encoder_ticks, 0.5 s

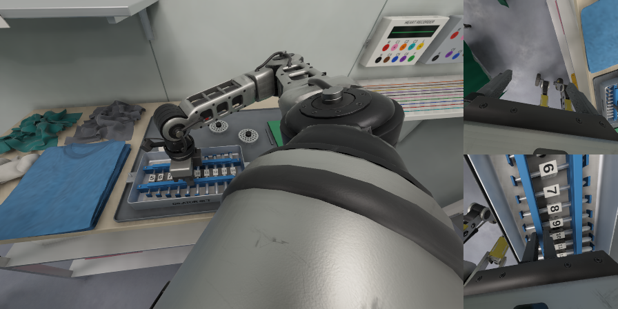R joints 67 67 -84 129 -107 84 26, 322 -243 53, 1 0 -100, 59 -81 0, 11. L joints 105 46 -90 85 -80 101 -140, 491 255 257, 0 0 -100, 0 -100 0, 110. Torso joints 414. Base. Head -60 48. Camera 78 -68 466, 34 -58 -74, -87 -50 0
2814,2813,1087,3521,833,2998,2348,11,3242,2569,1022,3018,1134,3200,460,110,414,0,0,2048,1365,2593

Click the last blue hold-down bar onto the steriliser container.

2791,2808,1072,3504,806,2972,2342,0,3242,2563,1021,3009,1134,3202,458,110,413,0,0,2048,1366,2593
